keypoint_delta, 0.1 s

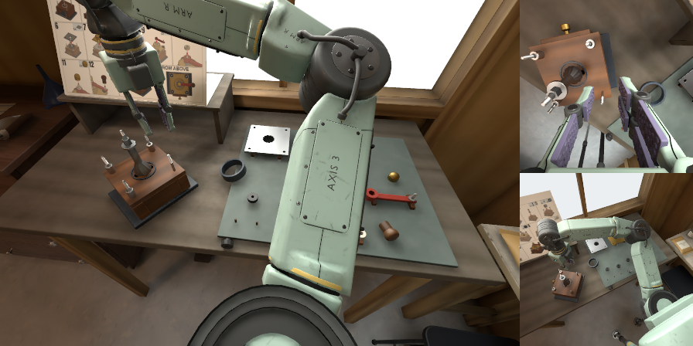R -224 297 410, 0 100 0, 82 0 58, 32. Base. Camera 486, 0 75 66, 100 0 0

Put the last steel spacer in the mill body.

R548515476499500500501500496 B500500500
